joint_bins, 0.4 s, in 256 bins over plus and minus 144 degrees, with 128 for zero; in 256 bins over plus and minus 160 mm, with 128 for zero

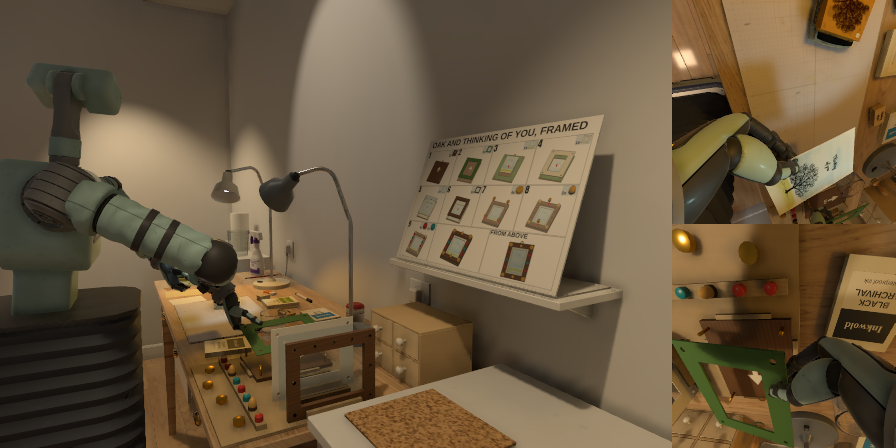R joints 65 27 -86 102 77 -136 12, 450 -124 94, 69 -70 -16, -1 22 -97, 0, tips 13 35 105, 18 44 106, 3 45 105. L joints 14 98 -59 139 -12 -12 -102, 322 248 142, 66 -75 -8, 5 -6 100, 0, tips 13 -34 104, 17 -43 105, 4 -42 105. Torso joints 268. Base. Camera 198 -1168 445, 41 91 -9, 91 -41 -1

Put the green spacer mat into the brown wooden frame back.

128 128 128 128 128 128 128 1 128 128 128 128 128 128 128 128 128 128 128 128 128 128 128 128 0 128 128 128 128 128 128 128 128 128 128 128 128 128
